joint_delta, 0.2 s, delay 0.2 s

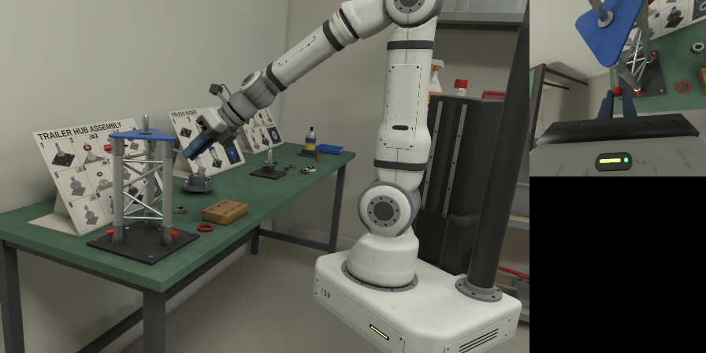R joints 59 -4 131 57 20 136, 355 -370 263, 57 -39 -72, -79 -51 -34, 14. Torso joints 448. Base. Camera 764 584 490, -53 -81 -26, -84 53 7

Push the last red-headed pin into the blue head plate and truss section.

R501507492501500498486 B500500500
